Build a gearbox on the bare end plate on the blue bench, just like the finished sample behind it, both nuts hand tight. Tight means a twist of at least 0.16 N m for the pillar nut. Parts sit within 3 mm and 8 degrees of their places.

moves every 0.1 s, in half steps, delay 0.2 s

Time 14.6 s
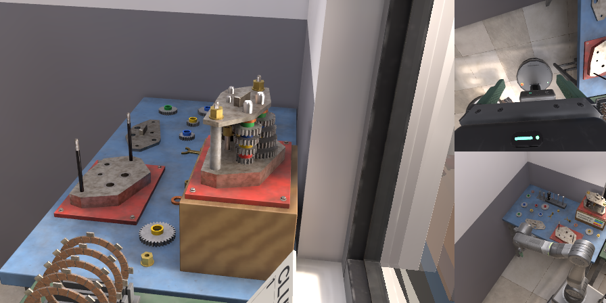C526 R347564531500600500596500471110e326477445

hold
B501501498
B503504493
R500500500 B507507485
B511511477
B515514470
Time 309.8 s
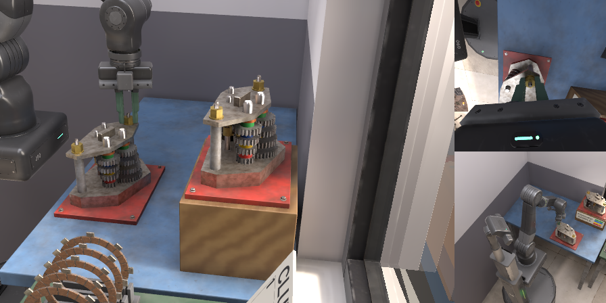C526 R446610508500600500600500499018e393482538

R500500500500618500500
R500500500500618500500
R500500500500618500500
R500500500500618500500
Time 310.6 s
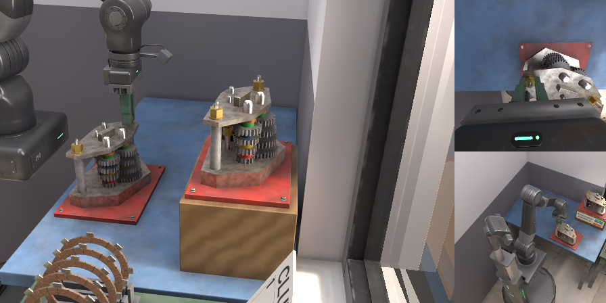C526 R446610508500600500482500402018e393482538

R500500500500618500500
R500500500500618500500
R500500500500618500500
R500500500500618500500
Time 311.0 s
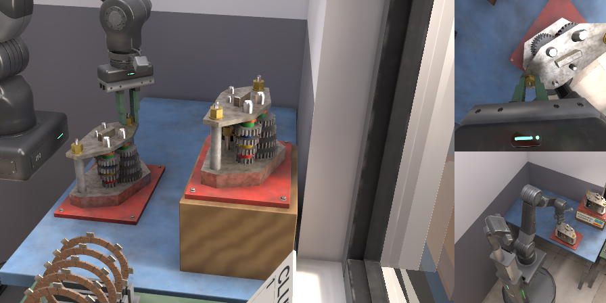C526 R446610508500600500413500451018e393482538

R500500500500618500500
R500500500500618502500
R500500500500618502500
R500500500500616500500
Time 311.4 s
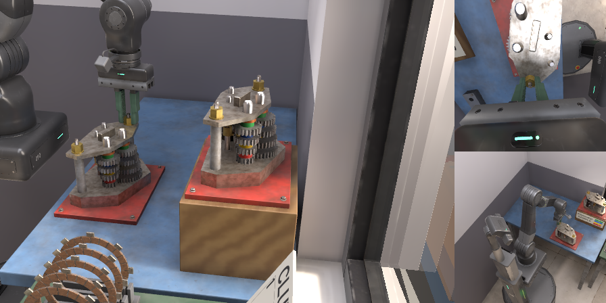C526 R446610508500600500406500535018e393482538

R500500500500616500500
R500500500500618500500
R500500500500610500500
R500500500500570500500
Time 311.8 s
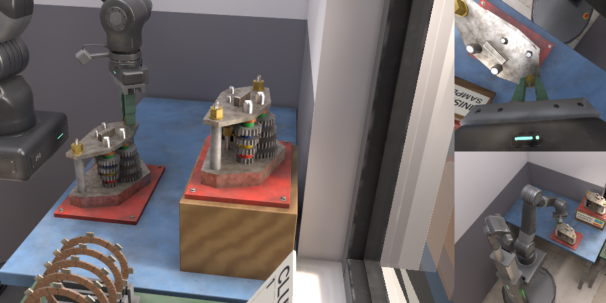C526 R446610508500600500466500594018e393482538

R500500500500526500500
hold
hold
R500500500500500500510
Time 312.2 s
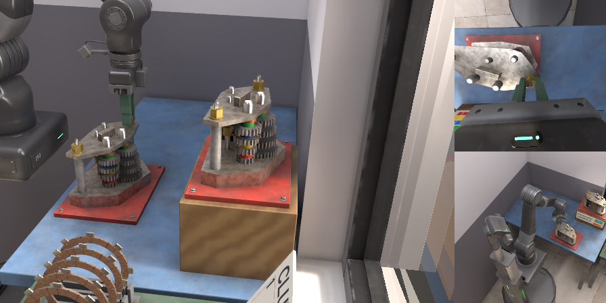C526 R446610508500600501508499600018e393482538

hold
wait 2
R498500502500492500500
R498500502500452500500
R498498500500408500500
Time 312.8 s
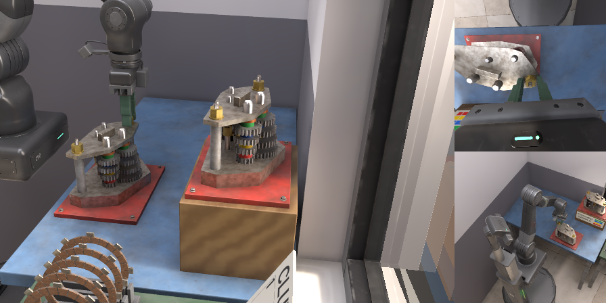C526 R446610508500600501508499600028e393482538

R498498500500386500500
R498500500500382500500
R498500502500382500500
R500500502500382500500
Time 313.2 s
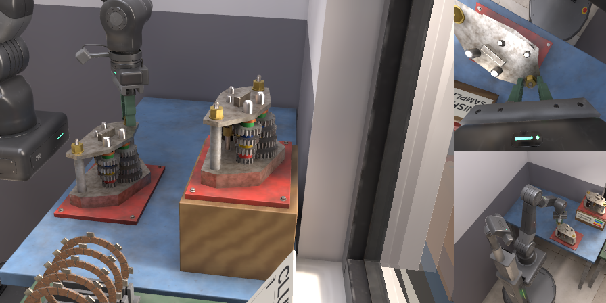C526 R446610508500600500453500588028e393482538

R500498500500382500500
R498498500500382500500
R498498500500384500500
R498500502500384500500
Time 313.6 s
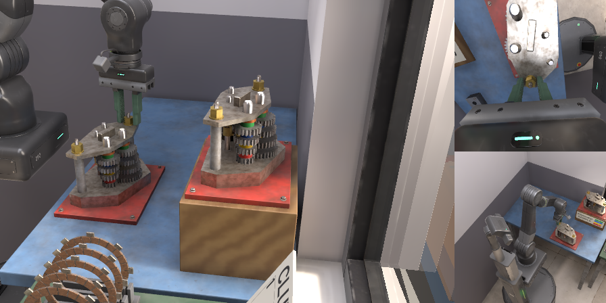C526 R446610508500600500402500521028e393482538

R500500502500382500500
R500500500500382500500
R500500500500382500500
R498500500500382500500
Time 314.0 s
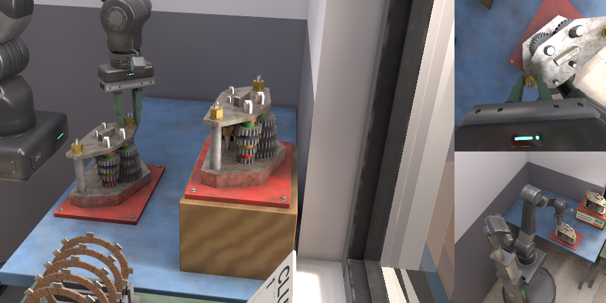C526 R446610508500600500421500439028e393482538

R498498500500382500500
R498498500500382500500
R500500502500382500500
R500500502500382500500
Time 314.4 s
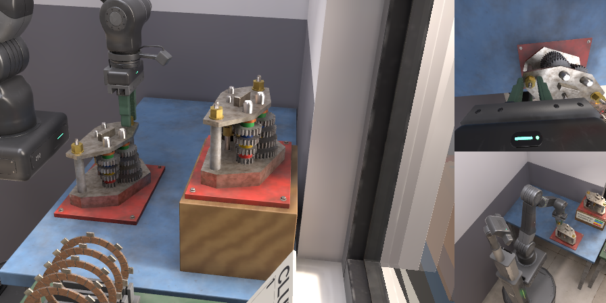C526 R446610508500600500496500400028e393482538

R500498500500382500500
R498498500500384500500
R498500500500384500500
R498500502500382500500
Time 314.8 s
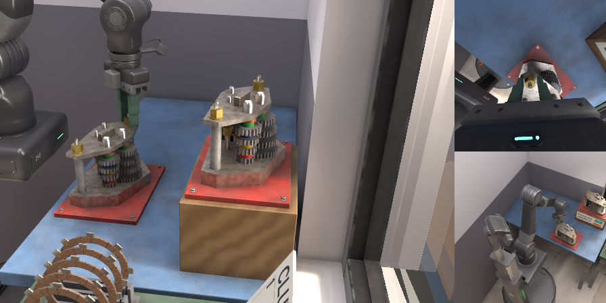C526 R446610508500600500574500433028e393482538

R498500500500382500500
R498498500500390500472
R500498500500430500500
hold
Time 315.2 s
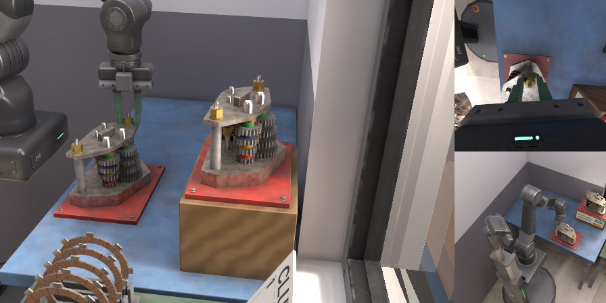C526 R446610508500600500599500514028e393482538

hold
hold
R500500502
R500500502500508498500
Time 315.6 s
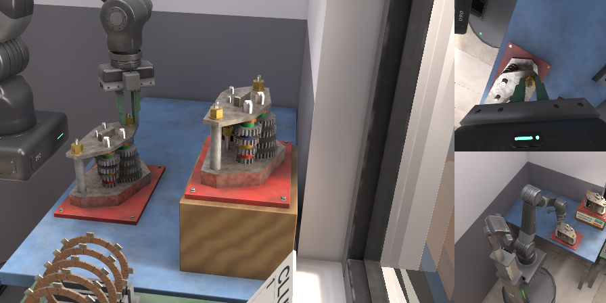C526 R446610508500600500590500543019e393482538

R500500502500548498500
R500500502500592500500
R500500502500612500500
R500500502500618500500
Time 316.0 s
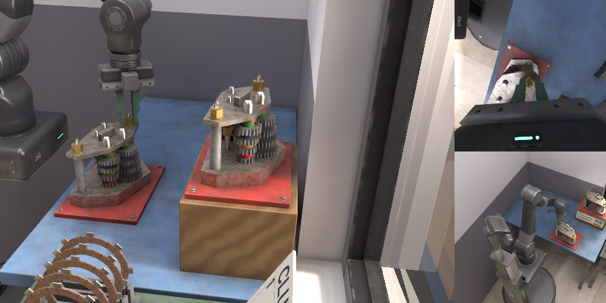C526 R446610508500600500596500530018e393482538

R500500502500620500500
R500500502500618500500
R500500502500618500500
R500500502500620500500
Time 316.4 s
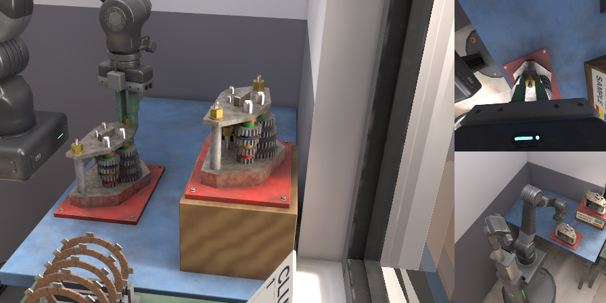C526 R446610508500600500585500448018e393482538

R502500502500620500500
R502500500500618500500
R502500500500618500500
R502500500500618500500
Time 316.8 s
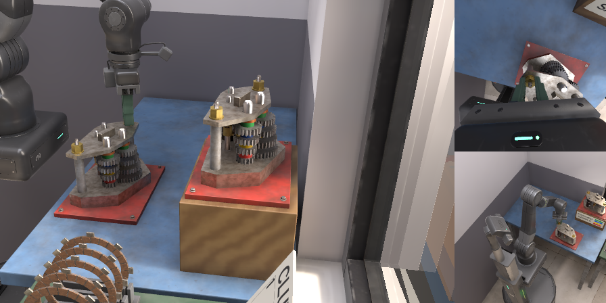C526 R446610508500600500515500401018e393482538

R502500500500618500500
R502500500500620500500
R500500500500620500500
R500500500500618500500
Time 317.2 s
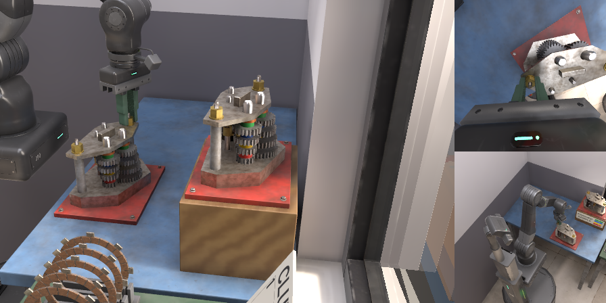C526 R446610508500600500435500424018e393482538

R500500500500618500500
R500500500500618500500
R500500500500618500500
R500500500500618500500
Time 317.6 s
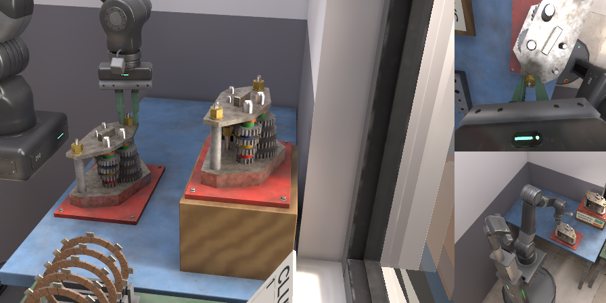C526 R446610508500600500400500502018e393482538

R500500500500618500500
R500500500500616500500
R498500500500616500500
R498500500500610500500
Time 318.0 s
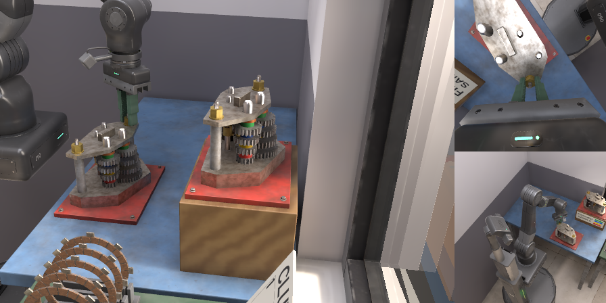C526 R446610508500600500437500578018e393482538

R498500500500572500500
hold
R500500500500506500500
hold
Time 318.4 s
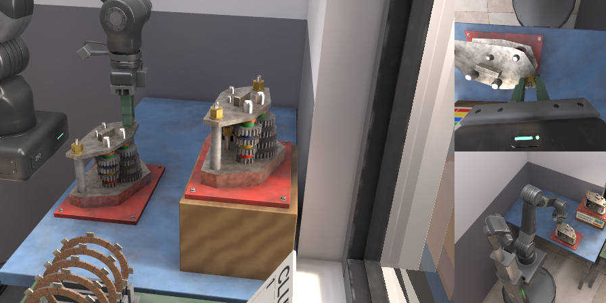C526 R446610508500600500504500600021e393482538

R500500500500502500510
R500500500500500500508
hold
hold
hold
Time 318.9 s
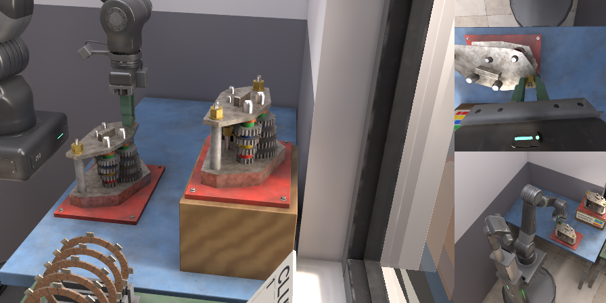C526 R446610508500600500506500600020e393482538

hold
hold
hold
R498484502
R498464502
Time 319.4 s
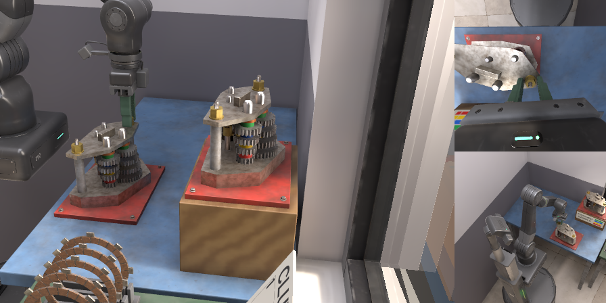C526 R446611508500600500506500600028e394482538

R496432502
R490406501
R474390504
R455388507500500500540
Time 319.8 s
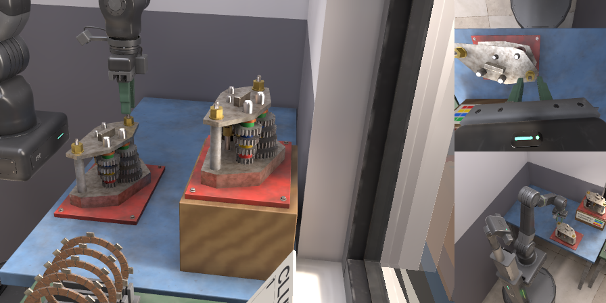C526 R446600508500600500506500600028e387480540

R445398509500500500540
R443418507500500502540
R456450505500502502540
R472478504500502502540
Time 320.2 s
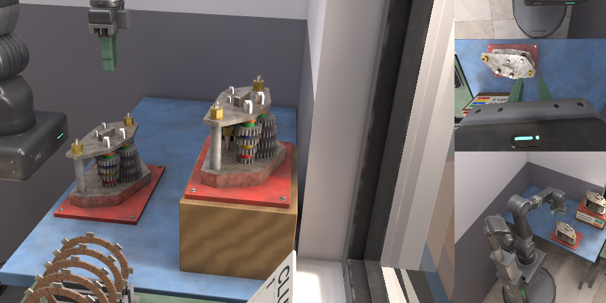C526 R436578510501600500506500600029e365477545

R488494503500500502540
R496500500500500500540
R500500500500500500540
R500500500500500500525
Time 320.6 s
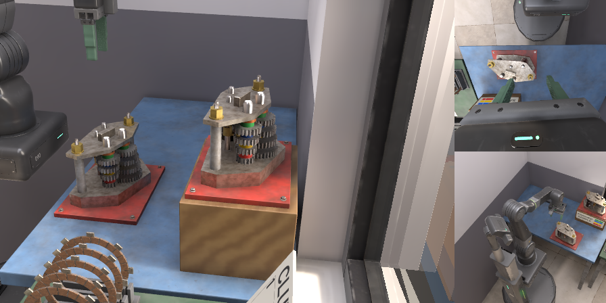C526 R431573511500600500507500600074e356477548

hold
hold
hold
hold
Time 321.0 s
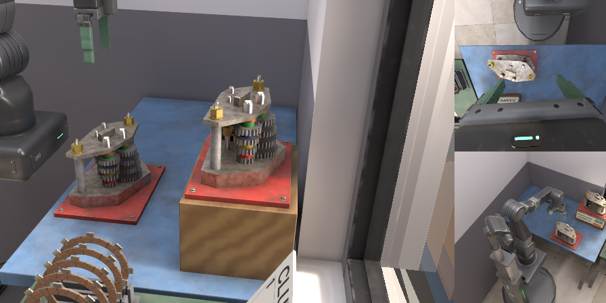C526 R431573510500600500507500600110e355477548

hold
hold
hold
hold
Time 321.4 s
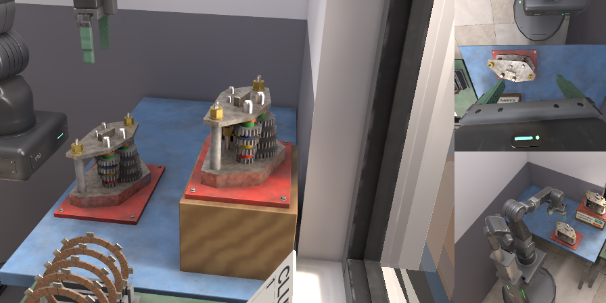C526 R431573510500600500507500600110e356477548

hold
hold
hold
hold
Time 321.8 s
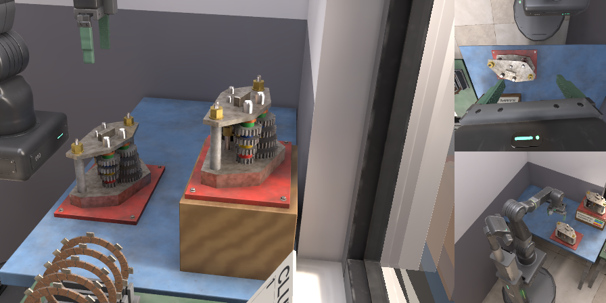C526 R431573510500600500507500600110e356477548

done
